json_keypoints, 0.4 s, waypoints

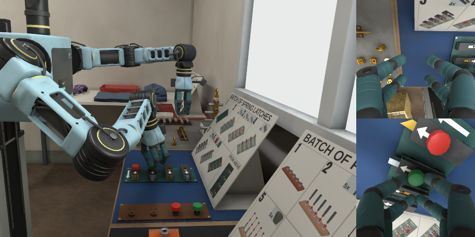R 406 -5 49, 22 11 -97, -46 89 0, 20, tips 18 -18 131, 19 19 131, -19 8 127, -19 -7 128. L 507 197 189, 0 -1 -100, 0 -100 1, 30, tips 19 23 131, 19 -23 131, -19 -23 131, -19 23 131. Base. Camera 371 -888 419, 11 97 -24, 99 -10 4
{"right": {"points": [379.6, -18.8, 165.0, 414.9, -22.9, 48.7, 396.4, 12.8, 48.7], "thumb": [18.0, -17.5, 131.3], "index": [18.6, 18.9, 131.5], "middle": [-18.6, 7.6, 127.5], "ring": [-18.6, -7.1, 127.7]}, "left": {"points": [506.2, 197.7, 309.2, 506.6, 172.1, 189.4, 506.4, 221.8, 189.1], "thumb": [18.5, 23.0, 131.0], "index": [18.6, -22.8, 130.9], "middle": [-18.6, -23.1, 131.1], "ring": [-18.6, 22.9, 130.8]}, "base": [0.0, 0.0, 0.000]}

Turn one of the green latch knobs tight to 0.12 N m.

{"right": {"points": [383.8, -23.7, 171.1, 420.7, -11.1, 54.7, 375.9, 14.5, 54.7], "thumb": [18.1, -23.1, 130.5], "index": [18.6, 24.8, 130.7], "middle": [-18.6, 19.3, 129.6], "ring": [-18.6, -19.1, 129.7]}, "left": {"points": [506.1, 197.2, 309.1, 506.7, 171.4, 189.1, 506.3, 222.3, 189.0], "thumb": [18.5, 23.8, 131.3], "index": [18.6, -22.9, 130.8], "middle": [-18.6, -23.5, 131.2], "ring": [-18.6, 23.8, 131.3]}, "base": [-0.1, 0.0, 0.000]}
